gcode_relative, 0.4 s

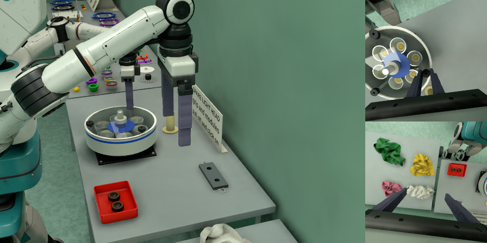R 462 -423 404, 0 0 -100, 0 100 0, 128. L 465 285 124, 0 0 -100, 19 98 0, 24. Camera 246 -1251 866, 24 85 -47, 96 -27 0

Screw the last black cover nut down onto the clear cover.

T2 G91 G1 X-0.4 Y-0.2 Z-0.1 A0.0 B0.0 C8.2 S34.2
